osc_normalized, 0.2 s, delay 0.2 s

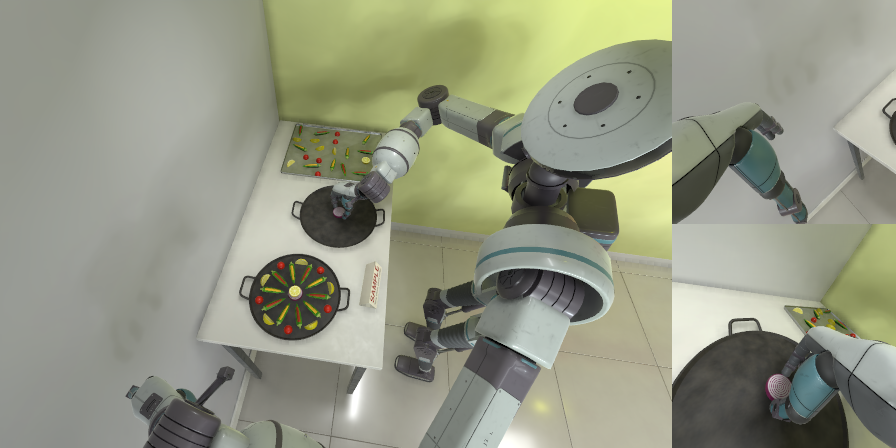R 583 -130 899, 8 10 -99, 84 -55 1, 28, tips 21 22 153, 22 86 155, 9 55 81. L 638 658 1150, 0 0 -100, -100 0 0, 119, tips 21 13 152, 30 -130 154, 6 -130 154. Base. Camera 333 611 1925, 19 -54 -82, -93 -37 3

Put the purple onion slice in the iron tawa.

[0.001, 0.000, -0.031, 0.000, 0.000, 0.000, 0.78, 0.000, 0.000, 0.000, 0.000, 0.000, 0.000, 0.000, 0.000, 0.000, 0.000, 0.000, 0.000, 0.000, 0.000, 0.000, -1.00, 0.000, 0.000, 0.000, 0.000, 0.000, 0.000, 0.000, 0.000, 0.000, 0.000, 0.000, 0.000]
